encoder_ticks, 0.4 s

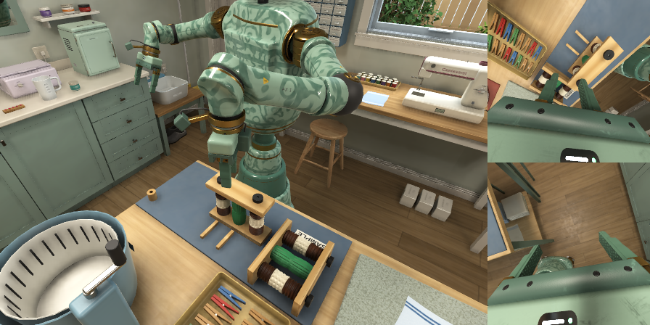R joints 56 65 -49 131 97 -105 -100, 434 -270 220, 43 8 -90, 19 -98 0, 110. L joints 84 61 -64 79 133 -136 -161, 494 454 270, 0 0 -100, -73 -68 0, 40. Torso joints 416. Base. Camera 728 828 650, -46 -64 -62, -81 59 0
2691,2782,1492,3536,3147,848,908,110,3009,2740,1322,2946,3556,505,221,40,416,0,0,2048

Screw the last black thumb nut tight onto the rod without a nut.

2691,2782,1491,3536,3147,848,908,110,3011,2737,1324,2936,3550,503,214,40,416,0,0,2048
